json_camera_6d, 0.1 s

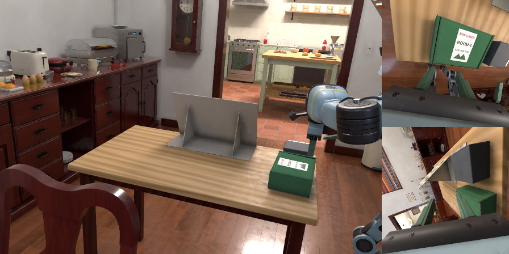R 574 17 1427, -89 17 43, 26 95 17, 50. L 440 79 1214, 4 85 52, 38 -49 78, 50. Base. Camera 619, 5 -95 -32
{"right": {"position": [0.574, 0.017, 1.427], "rotation": [0.381, -0.266, 0.886, 0.262, 0.949, 0.173], "gripper": 0.050}, "left": {"position": [0.440, 0.079, 1.214], "rotation": [-0.923, -0.172, 0.345, 0.384, -0.493, 0.781], "gripper": 0.050}, "base": [0.000, 0.000, 0.000]}

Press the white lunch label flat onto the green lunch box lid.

{"right": {"position": [0.574, 0.015, 1.429], "rotation": [0.385, -0.266, 0.884, 0.259, 0.950, 0.174], "gripper": 0.050}, "left": {"position": [0.439, 0.077, 1.208], "rotation": [-0.922, -0.168, 0.348, 0.384, -0.491, 0.782], "gripper": 0.050}, "base": [0.000, 0.000, 0.000]}
